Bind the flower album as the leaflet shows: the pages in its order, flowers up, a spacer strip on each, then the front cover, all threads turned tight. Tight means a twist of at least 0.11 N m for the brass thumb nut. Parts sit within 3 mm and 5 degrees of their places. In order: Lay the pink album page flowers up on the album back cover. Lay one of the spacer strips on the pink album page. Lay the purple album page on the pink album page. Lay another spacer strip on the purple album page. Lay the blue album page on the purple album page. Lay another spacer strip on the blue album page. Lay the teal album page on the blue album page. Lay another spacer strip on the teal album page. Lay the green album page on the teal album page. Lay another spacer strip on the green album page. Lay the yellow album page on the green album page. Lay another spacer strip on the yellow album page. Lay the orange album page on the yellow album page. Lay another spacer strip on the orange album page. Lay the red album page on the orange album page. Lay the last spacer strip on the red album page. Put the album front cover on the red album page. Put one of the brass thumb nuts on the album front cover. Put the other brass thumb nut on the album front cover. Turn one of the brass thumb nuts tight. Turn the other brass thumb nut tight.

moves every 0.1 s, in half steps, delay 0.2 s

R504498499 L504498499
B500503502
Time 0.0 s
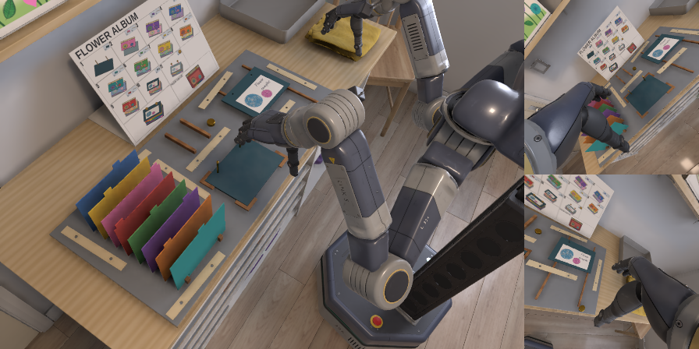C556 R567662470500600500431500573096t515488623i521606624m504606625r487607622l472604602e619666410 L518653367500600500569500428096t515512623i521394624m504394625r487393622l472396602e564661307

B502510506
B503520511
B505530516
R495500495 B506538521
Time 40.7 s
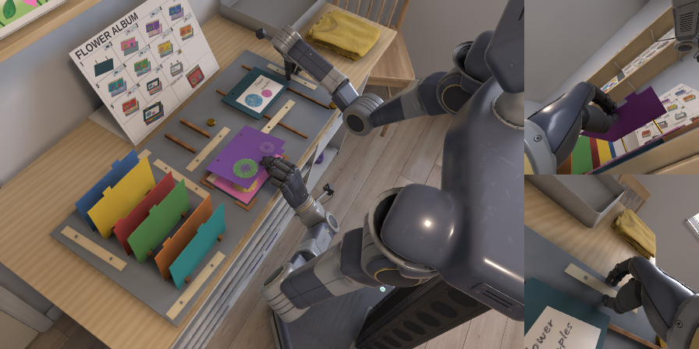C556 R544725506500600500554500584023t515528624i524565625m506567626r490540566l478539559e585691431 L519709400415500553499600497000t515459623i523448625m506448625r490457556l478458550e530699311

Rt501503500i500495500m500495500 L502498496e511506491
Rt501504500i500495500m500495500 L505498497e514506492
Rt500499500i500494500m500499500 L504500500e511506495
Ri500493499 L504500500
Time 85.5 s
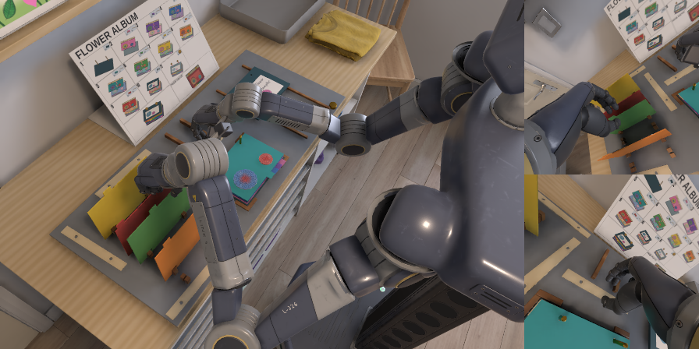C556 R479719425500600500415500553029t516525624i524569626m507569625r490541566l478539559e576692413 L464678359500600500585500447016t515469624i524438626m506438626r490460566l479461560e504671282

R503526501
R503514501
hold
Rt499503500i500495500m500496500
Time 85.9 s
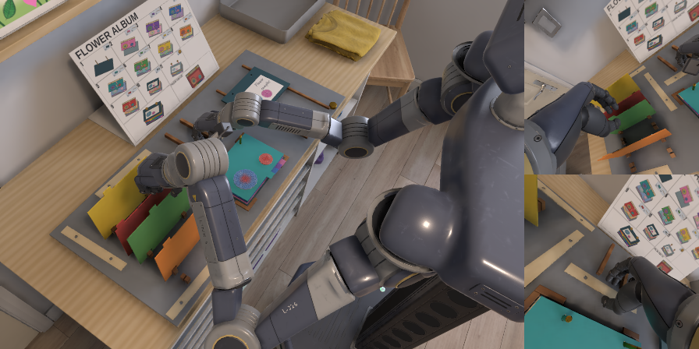C556 R479725425500600500415500553029t516525624i524569626m507569625r490541566l478539559e578694412 L464678359500600500585500447016t515469624i524438626m506438626r490460566l479461560e504671282

Rt499504500m500495500
Ri500494500m500495500
Rt500504500i499493499m500495500
Ri499492499m500495500 L503498501
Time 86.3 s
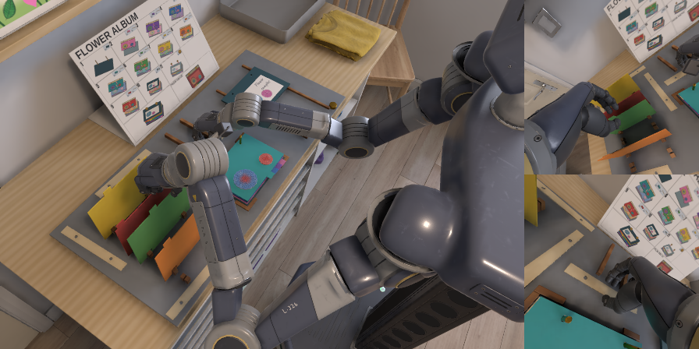C556 R479725425500600500415500553023t515528624i524567626m507565625r490541566l478539559e578694412 L464678359500600500585500447016t515469624i524438626m506438626r490460566l479461560e504671282

Rt500503500i499493499m500495500
Rt500503500i500495500m500495500
Rt500499500i500499500m499499500
Rt500503499i500499499m499498498
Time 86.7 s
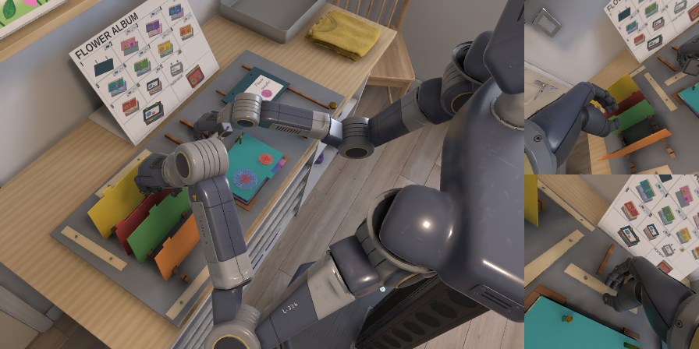C556 R479725425500600500415500553014t515531624i523559625m507560626r490541566l478539559e578694412 L464678359500600500585500447016t515469624i524438626m506438626r490460566l479461560e504671282

Rt501506498i499498499m499497498r500500497l501501498
Rl501501497
Rm500497499r500500497
Rr500500497l501500498
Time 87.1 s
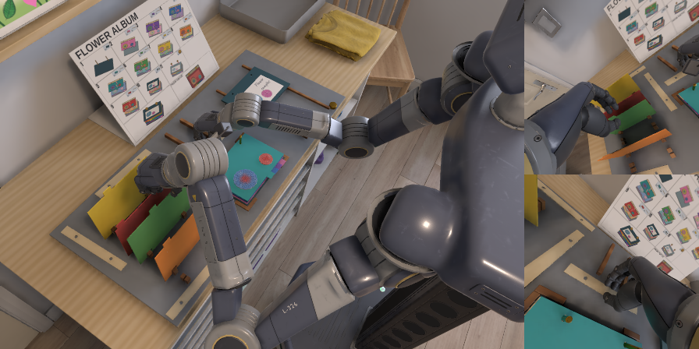C556 R479725425500600500415500553009t515534623i523558625m506558625r490541564l479539558e578694412 L464678359500600500585500447016t515469624i524438626m506438626r490460566l479461560e504671282

Rl500500498
Rr500500497l500500498
R503498501l500501498 L500498500
R503486501r500501498l500501498 L492496495
R503470501r500501498 L482498490
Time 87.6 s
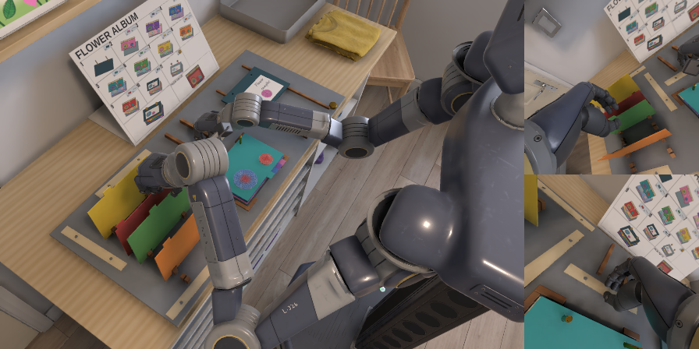C556 R479725425500600500415500553008t515534623i523557625m506558625r490541560l479540554e578694412 L464678359500600500585500447016t515469624i524438626m506438626r490460566l479461560e504671282

R504452500498500501500l500501499 L475514487
R510440494496500498500r500501499 L478532488e514512489
R520428487496500493500 L486534492
R531426481495500492500 L492528495
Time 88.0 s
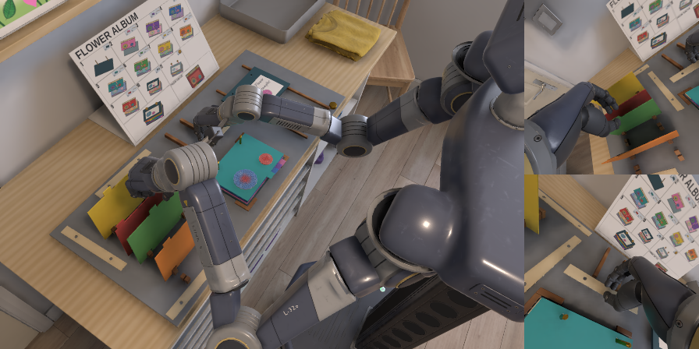C556 R480718425500600499415501553008t516534623i523556625m506558625r490542558l478541552e577693413 L459680356500600500585500447016t515469624i524438626m506438626r490460566l479461560e505671281

R547452473492500486500 L500516500
R554482466489500483500
R546500471492500486500
R533506482494500490500
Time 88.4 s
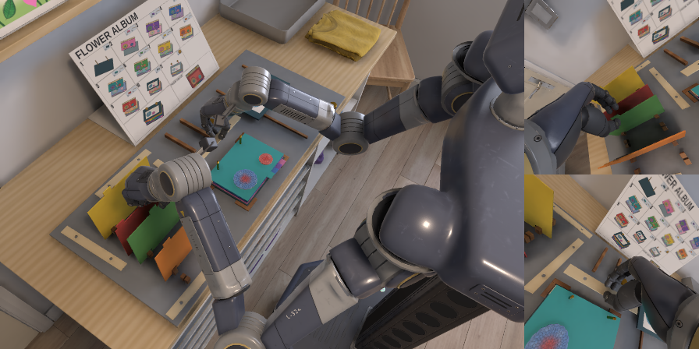C556 R488706419508599494416510553007t516535623i523556625m506558625r490542558l478541552e574691413 L458686355500600500585500447016t515469624i524438626m506438626r490460566l479461560e508674280

R518506491
hold
hold
R503498501
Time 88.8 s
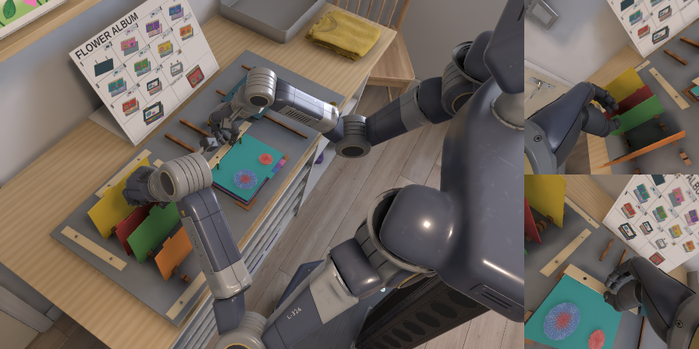C556 R493707415514599491417517553007t516535623i523556625m506558625r490542558l478541552e575692411 L458685356500600500585500447016t515469624i524438626m506438626r490460566l479461560e508674280

L503500501
R504504500501500502500 L501512502
R504510500500500504500 L499526503
R504512502500500504500 L499532503
R504510502500502504500 L499534503
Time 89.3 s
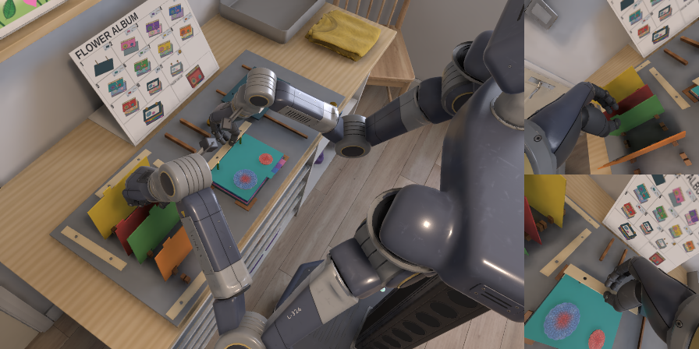C556 R494707415514599491417517553007t516535623i523556625m506558625r490542558l478541552e575692411 L457687356500600500585500447016t515469624i524438626m506438626r490460566l479461560e508675280

R503508501 L501532502
R503506501 L503526501
R503504501 L503514501
R503502501 Lt500496500i499505500m500505500
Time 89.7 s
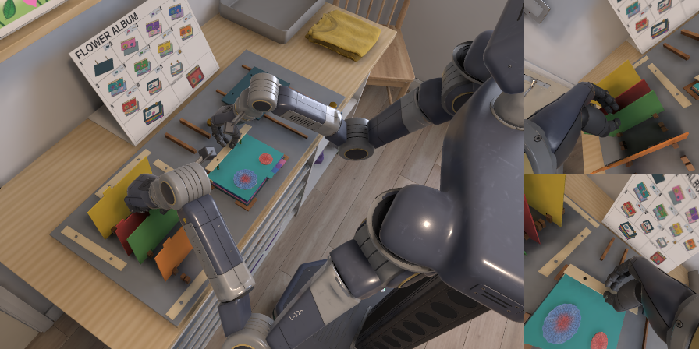C556 R494710416511599491417514553007t516535623i523556625m506558625r490542558l478541552e578694411 L457694356500600500585500447016t515469624i524438626m506438626r490460566l479461560e512679280

R504502500 L503500501t500495500i499506500m500505500
R504502500 Lt500495500i500506500m500506500
R504500500 Lt500495500i500506500m500506500
R504500500 Lt500495500i500506500m500506500
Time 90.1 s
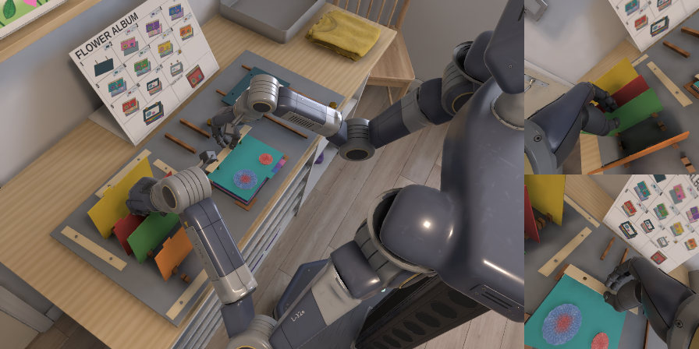C556 R494711415511599491417514553008t516534623i523556625m506558625r490542558l478541552e578694411 L457696356500600500585500447009t515466624i524442626m506442626r490460566l479461560e513680280

R504502500 Lt500495500
R503504501 Lt500493498i499505498m500504498
R501504502 Lt502478491i497511495m499510494r500500498l500500498
R501504502 Lt504466481i495517491m498516489r500500497
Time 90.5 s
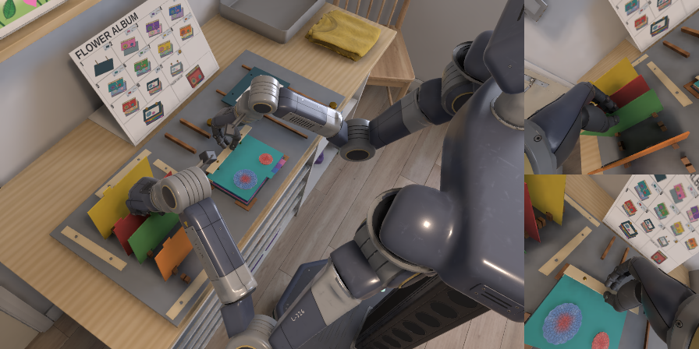C556 R494711415511599491417514553008t516535623i523556625m506558625r490542558l478541552e579695411 L457696356500600500585500447000t515462625i524448626m506448626r490460566l479461560e513680280

Lt505462478i495519490m498518488r500500497l501500497
R503500501 Li494520490m498519488r500500497
Li493519491r500500497l501499497
Lr500500497
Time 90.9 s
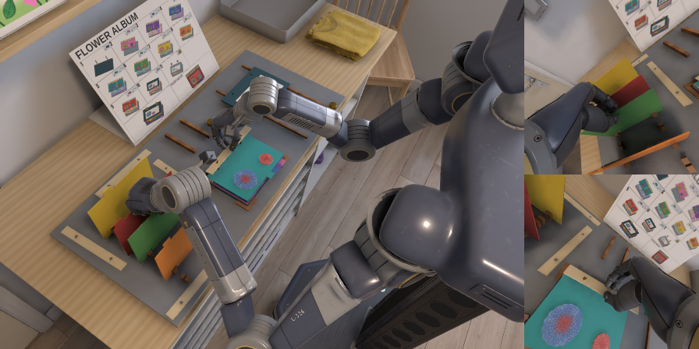C556 R494712415511599491417514553008t516534623i523556625m506558625r490542558l478541552e579695411 L457697356500600500585500447000t515460624i525449625m506449625r490460563l479461558e513680280

Lt506463478i494520490r500500497l500500498
Lr500499497l500500498
R503500501501500502500
R503506501501500506500 Lr500499498l500499498
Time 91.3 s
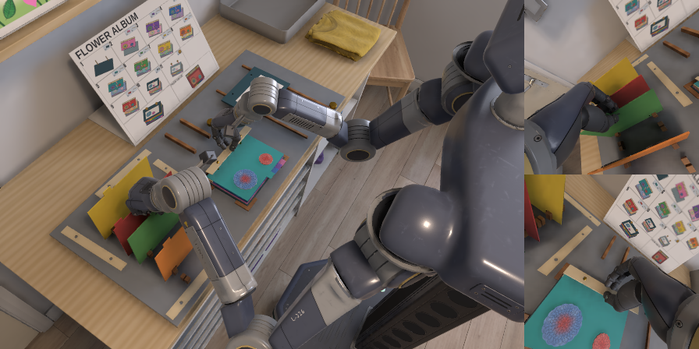C556 R494712415511599491417514553008t516534623i523556625m506558625r490542558l478541552e579695411 L457696356500600500585500447000t515460624i525449626m506449625r490460560l479460554e513680280

R504514500504500510500
R506520501505500511500
R506522501503500512500 Lm499518489r500499499l500499499
R506522501503500512500
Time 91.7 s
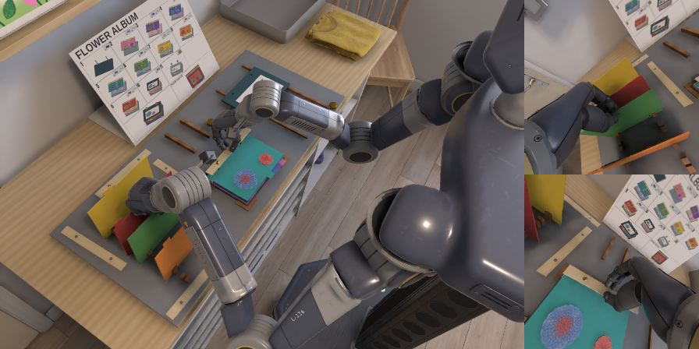C556 R494714415507599492416510554008t516534623i523556625m506558625r490542558l478541552e582696410 L457696356500600500585500447000t515460624i525449626m506449625r490459557l479459552e513680280

R504518500503500512500
R504510500t499500500i501503500m500501500r500499502l501499501
Rt500495501i501509501m500507501r500499504l500499502
Rt500491501i501512501m500511501r500497505l500499504
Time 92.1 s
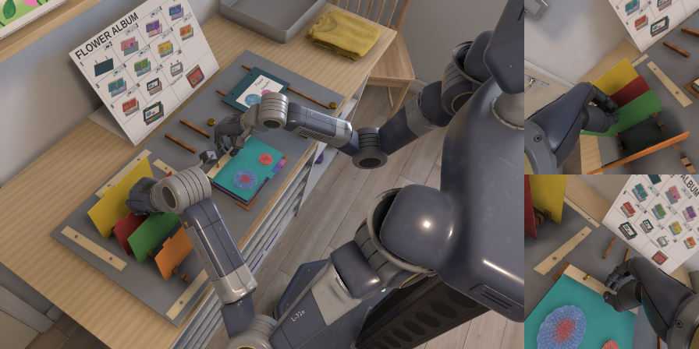C556 R494719415498600495416501554008t516534623i523556625m506558625r490542558l478541552e589700409 L457696356500600500585500447000t515459624i525449626m506449625r490458556l478458551e513680280

Rt500491501r500497504l500499503
Rr500499503
Rl500500502
hold
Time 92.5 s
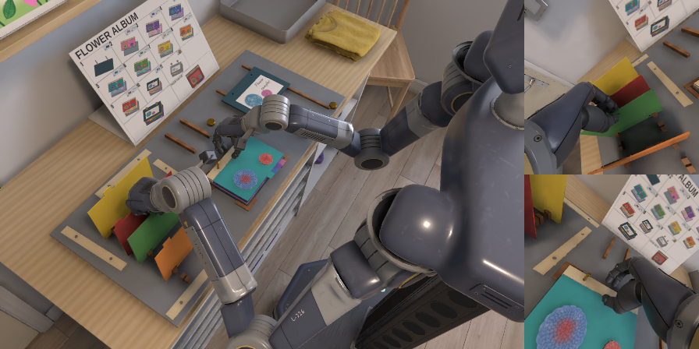C556 R494719415497600495416501554026t515527624i524568626m506568626r490539563l478540556e589701408 L457697356500600500585500447000t515459624i525449626m506449625r490458556l478458551e513680280

Rr500501501l500500502 L503496501
Rr500501501 L503482501
Rr500501501 L504464502e478476499
Rr500500501l501500501 L513446518e465466508
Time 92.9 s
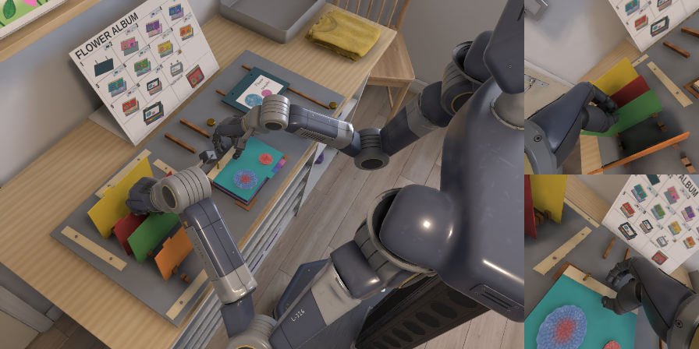C556 R494719415498600495416501554029t515524624i524569626m506569626r490540565l478540558e589701408 L457696356500600500585500447000t515459624i525449626m506449625r490458556l478458551e513680280

R503496501 L524434535
R503484501 L540440557
R503470501 L553454578
R504450502 L557466587i493521489r499499500e460468568
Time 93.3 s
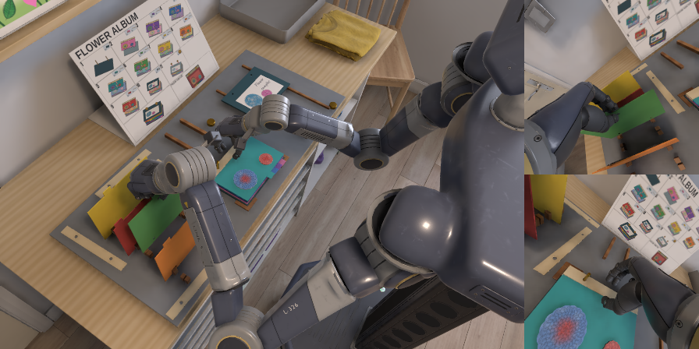C556 R494718415498600495416501554030t515524624i524569626m506569626r490540566l479540559e589701409 L460684361499600500585501447000t515459624i525449626m506449625r490458556l478458551e506674282

R508434509 L558472589e466468573
R525432529502500499500 L560480588e474474580
R542442552 L561488587501502502500e482480577
R553456566502500499500 L568494578505502508500e493492568
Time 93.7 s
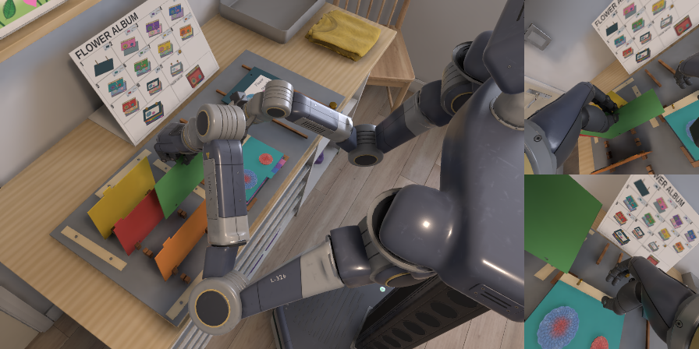C556 R495707417497600495416500554030t515524624i524569626m506569626r490540566l479540559e585699410 L472677381500600500585500447000t515459624i524449626m506449625r490457556l478458551e497667297

R557468573 L571498564512500519500e501504551
R558482574502500499500 L562502535516500525500
R559492576 L551504506521500529500
R558498574503500498500 L546506495522500531500
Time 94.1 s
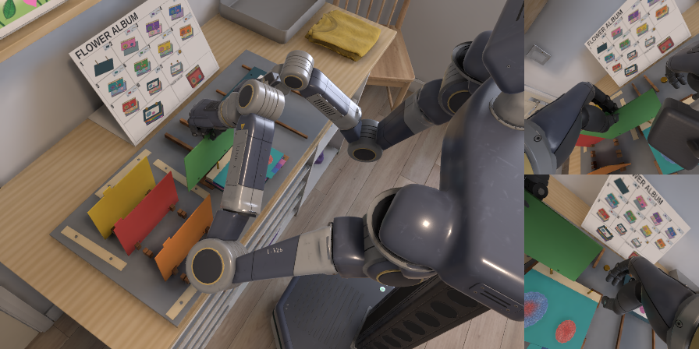C556 R506698432498600497416500554030t515524624i524569626m506569626r490540566l479540559e587699414 L486676397490599506584512447000t515459624i524449626m506449625r490457556l478458551e495665311

R558502574 L543510494520500532500
R559504576502500499500 L542514495519500531500
R559506576502500499500 L543516497519500531500e515522483
R552508569503500498500 L543518497520500532500e513518487
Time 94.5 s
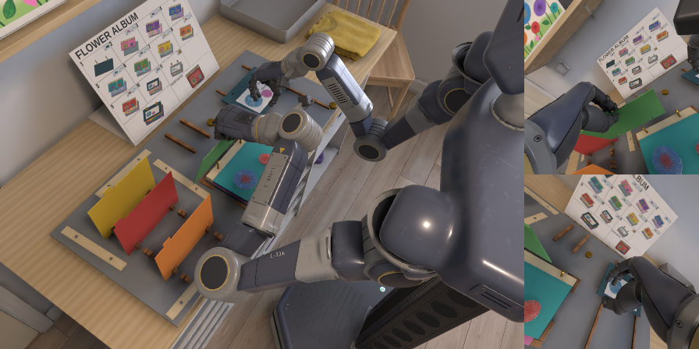C556 R519698449499600498416500554030t515524624i524569626m506569626r490540566l479540559e593701417 L495678397466592521578540451000t515459624i524449626m506449625r490457556l478458551e499672309

R546510559 L540520496520500532500e514518492
R535508542 L537524498520500532500e512518497
R524504527 L535526499520500532500e510514505
R511502514 L535528499520500532500e510514513
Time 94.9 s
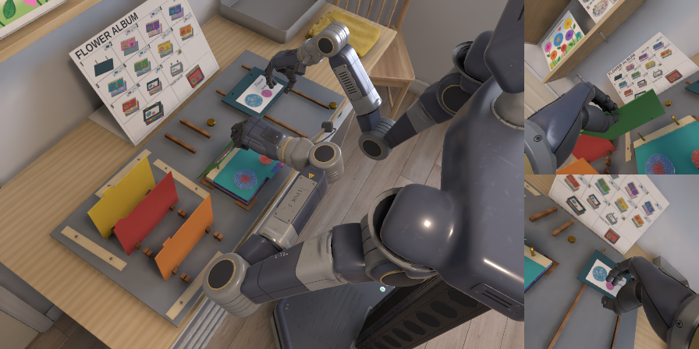C556 R530700464500600499416500554030t515524624i524569626m506569626r490540566l479540559e598701418 L503682397446577534565564459000t515459624i524449626m506449625r490457556l478458551e502676306

L533530500520500532500e521526508
L532532501520500532500e537542498
L530534503522500531500e547548492
L528536504522500531500e550548490
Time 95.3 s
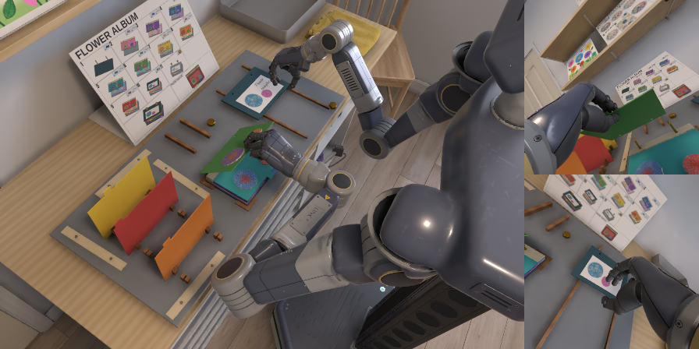C556 R532701467500600499416500553030t515524624i524569626m506569626r490540566l479540559e598702419 L510688398429555544547583470000t515459624i524449626m506449625r490457556l478458551e506681308

L526538505519500531500e547540499
R502500499 L523536507518500529500e541534505
L519532507517500527500e541530505
L515524505513500520500e537524503
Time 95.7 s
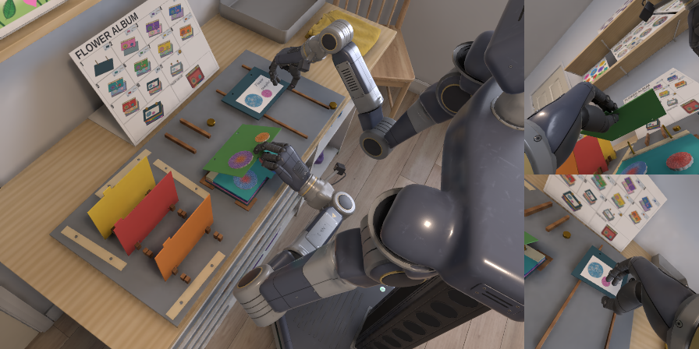C556 R532700467500600500416500554030t515524624i524569626m506569626r490540566l479540559e598701419 L515695399419530551525595484000t515459624i524449626m506449625r490457556l478458551e516691307

L511516503508500514500e526516500
L506508499e512508500
L502500499501500502500e502502499
hold
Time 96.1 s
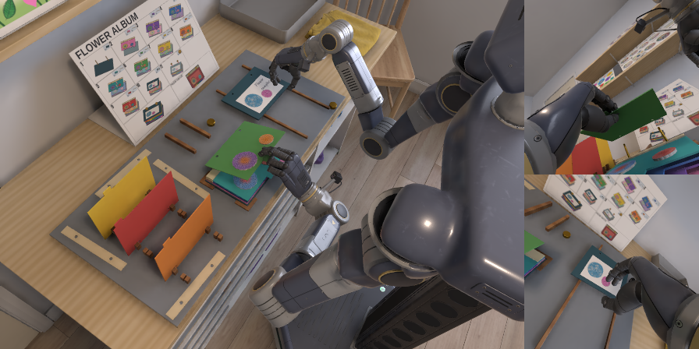C556 R532701467500600499416500554030t515524624i524569626m506569626r490540566l479540559e599701419 L518700401416514553512599493000t515459624i524449626m506449625r490457556l478458551e524696308

L501500497
hold
hold
R501498497 L501498497
R500498496 L500498496
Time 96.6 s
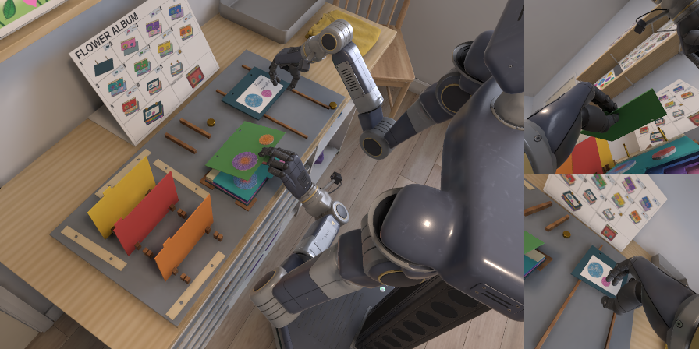C556 R532701467500600500416500554030t515524624i524569626m506569626r490540566l479540559e598702419 L518700400416514553512599493000t515459624i524449626m506449625r490457556l478458551e525697308

Lt506463479i494522488
hold
hold
L502508499503500505500e509506499
L503520498505502508500e521512499
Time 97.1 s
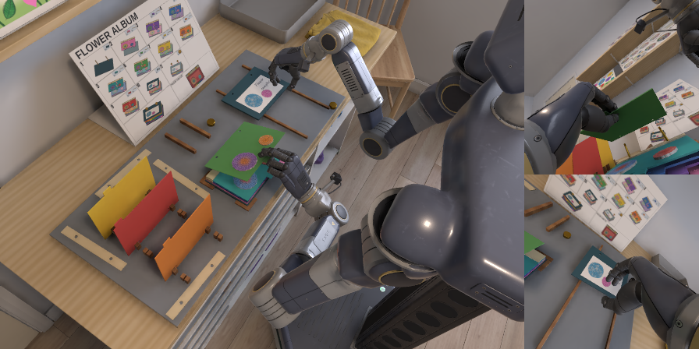C556 R532701466500600500416500554030t515524624i524569626m506569626r490540566l479540559e598702419 L518700400416514553512599493000t515459624i523449626m506449625r490457556l478458551e524697307

L505526497508502509500e528516496
L505528497508502509500e530514503
L504526500508500509500e528512506
L503522498507500507500e526512505
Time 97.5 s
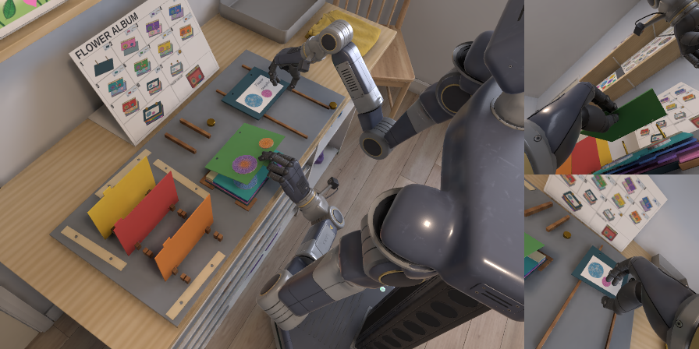C556 R532701466500600500416500554030t515524624i524569626m506569626r490540566l479540559e598702419 L518704400416507554506600497000t515459624i523449626m506449625r490457556l478458551e528699307

L503516498e522510498
L502508499e516506495
L502504499e510504496
L501504497
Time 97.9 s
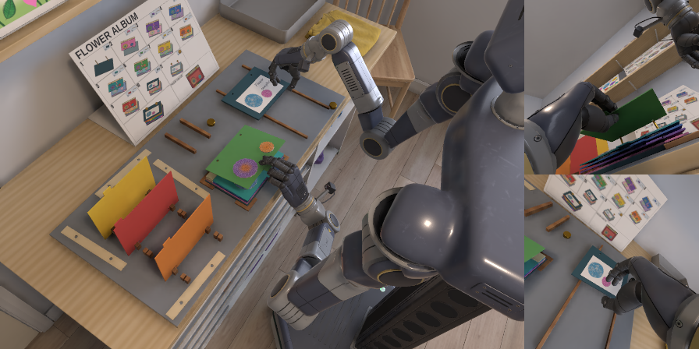C556 R532701467500600499416500554030t515524624i524569626m506569626r490540566l479540559e598701419 L519709400416501554501600501000t515459624i523449626m506449625r490457556l478458551e534701308

L499502498
L499500498
L501500497
L501500494
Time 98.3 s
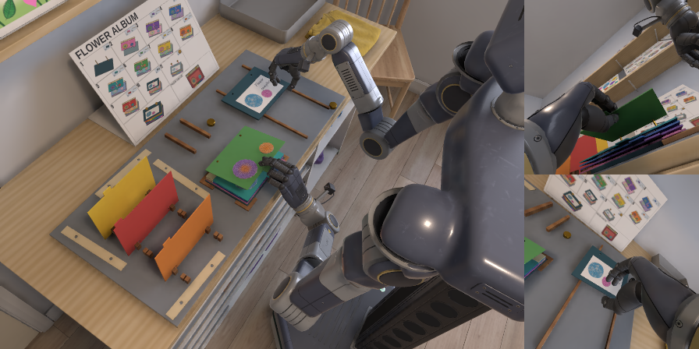C556 R532701466500600499416500554030t515524624i524569626m506569626r490540566l479540559e598701419 L519709400416501554502600501000t515459624i523449626m506449625r490457556l478458551e535702307

L502500496
L505498497
L506500499
L506500501
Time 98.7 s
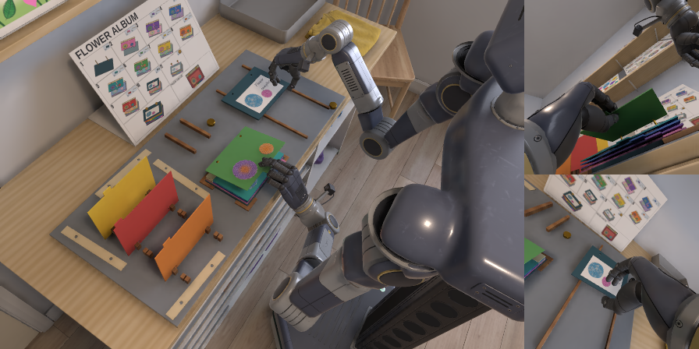C556 R532701467500600499416500554030t515524624i524569626m506569626r490540566l479540559e598701419 L519710400416501554502600501000t515459624i523449626m506449625r490457556l478458551e535702307

L504500502
hold
L499500498
hold
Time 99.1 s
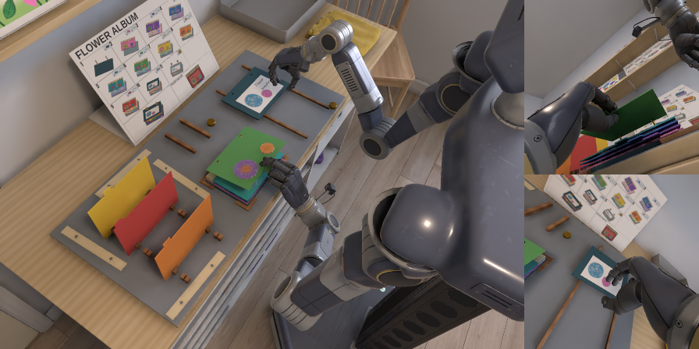C556 R532701467500600500416500554030t515524624i524569626m506569626r490540566l479540559e598701419 L519710400416501554502600501000t515459624i523449626m506449625r490457556l478458551e536702308

L499502498
L501504497
L502502496
hold
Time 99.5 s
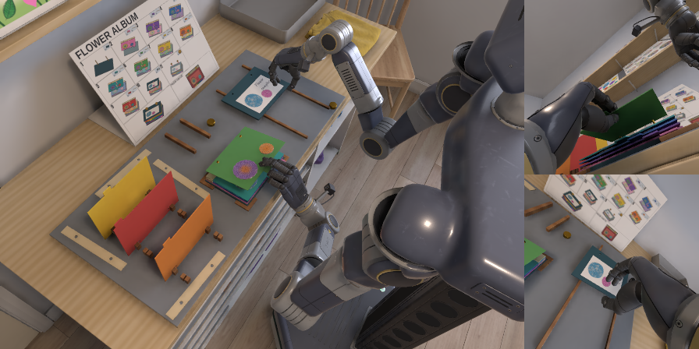C556 R532701466500600500416500554030t515524624i524569626m506569626r490540566l479540559e598701419 L519711400416501554502600500000t515459624i523449626m506449625r490457556l478458551e536702308

hold
R494500490500494500500 L501504497t504471486i496517492m499514492
R485502479500488500500 L503508498t501490497i499506498m500505498
R472502466500480500500 L503512498t500501500i500499500m499499500
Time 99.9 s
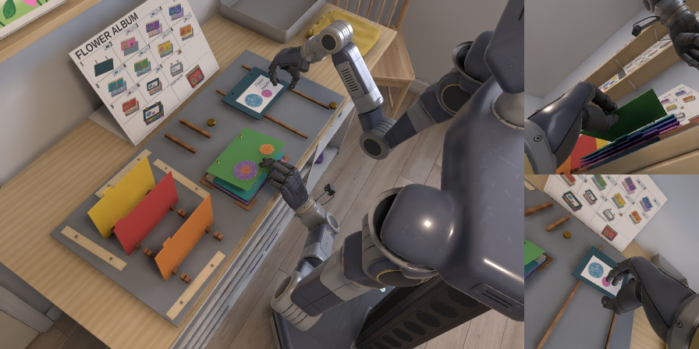C556 R532701466500600499415500553030t515524624i524569626m506569626r490540566l479540559e598701419 L519711400416501554502600501000t515459624i523449626m506449625r490457556l478458551e536702308

R461502453500474500500 L501514497t500502500i500498500m499498500
R454504446500468500500 L499510498498500497500t500502499i499496500m500497499
R448504440501466502500 L500504500496500493500t500503500i500496500m500496500
R447504439501464502500 L500502500493500493500t500508500i500491500m500492500r500501502l501502502
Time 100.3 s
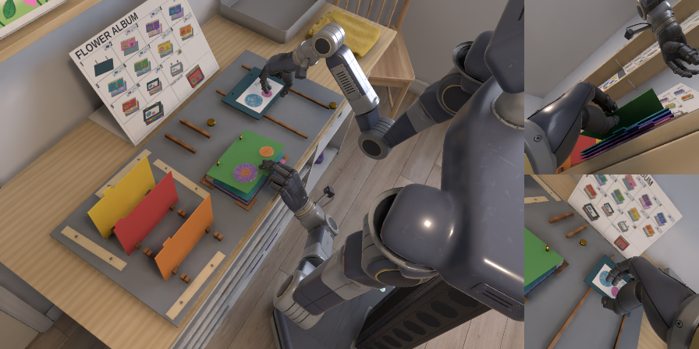C556 R524702458500600499407500538030t515524624i524569626m506569626r490540566l479540559e597701419 L519714400416501554502600500001t515463624i523447626m506447626r490457556l478458551e537703308

R448504440500464500500 L499502498492500491500t500507500m500493500r500502506l500501503
R447504439500464500500 L497504499494500490500r500501504l501502506
R447504439500464500500 L500504500495498492500
R448506440498466501500 L514502492495498496500r500500502l500500503
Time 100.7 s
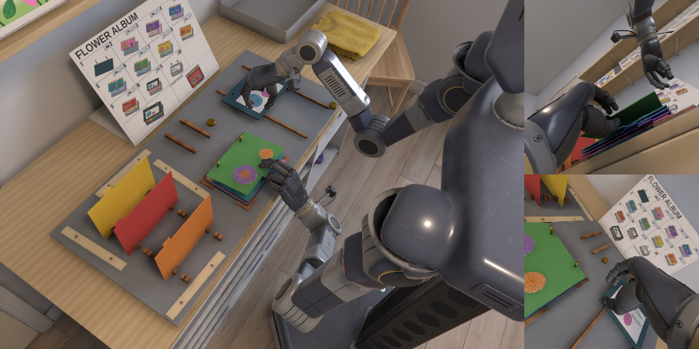C556 R513703445501600500401501511030t515524624i524569626m506569626r490540566l479540559e593700419 L519715400416510554509600495015t515468624i523438626m506439625r490459560l478460554e537703307

R447504441499466503500 L529500482t500503501l500500502
R448504440501464502500e470482512 L543498471r500500502
R450504439500464500500 L548492463501500497500r500500502
R448504440498464501500 L530474465495500489500t501500500r500500502l501500501
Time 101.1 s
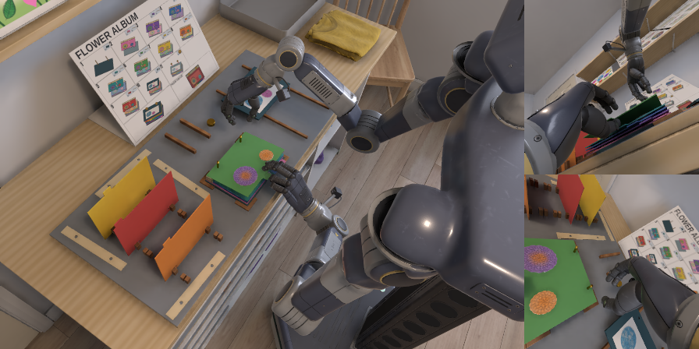C556 R501704432500600500401500484030t515524624i524569626m506569626r490540566l479540559e587697420 L523716398416514553512599492018t515470624i523437626m506438625r490459563l478461558e536702305

R447504439499464503500 L505456466487500480500t500498500r500500502
R447504439499466503500 L490444466481500474500t500497500
R448504440500466500500 L486438466479498471500r500501501
R448504440501464502500 L484436467481498469500r500501501e462470465
